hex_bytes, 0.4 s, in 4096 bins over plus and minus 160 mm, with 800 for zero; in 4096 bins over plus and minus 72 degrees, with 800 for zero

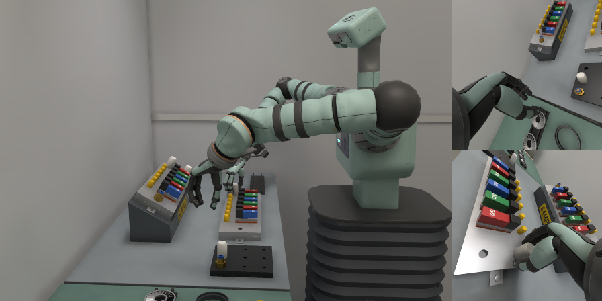R 33 499 1541, 1 100 1, -67 1 -74, 32, tips 12 17 104, 18 61 105, 3 61 105. L -45 331 927, 0 100 0, 83 0 -56, 25, tips 13 -21 105, 18 -58 105, 3 -58 105. Base. Camera 549, 0 22 97, 100 0 0

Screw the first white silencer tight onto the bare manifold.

7EA8088037FF7FE55D99A8008008008008008008008008007FC804801800800800B09800800800800800800800800800800800800
